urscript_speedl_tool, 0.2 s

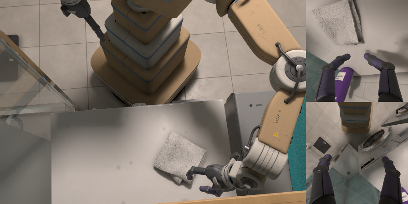R -204 867 450, 0 100 0, 76 0 -65, 126, tips 0 -74 146, 0 74 147. L 131 992 -5, -46 88 -12, 73 29 -62, 34, tips 0 26 146, 0 -25 147. Camera 1935, 0 97 24, 100 0 0

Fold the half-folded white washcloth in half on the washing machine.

speedl(in_tool([0.000, 0.000, 0.000, 0.00, 0.00, 0.00]), a=5) # right
rq_move(0) # right
set_thumb([0.000, 0.000, 0.000]) # right
set_index([0.000, 0.000, 0.000]) # right
speedl(in_tool([-0.007, -0.037, 0.027, -0.03, 0.22, 0.26]), a=5) # left
rq_move(206) # left
set_thumb([0.000, -0.010, -0.002]) # left
set_index([0.000, 0.017, -0.005]) # left
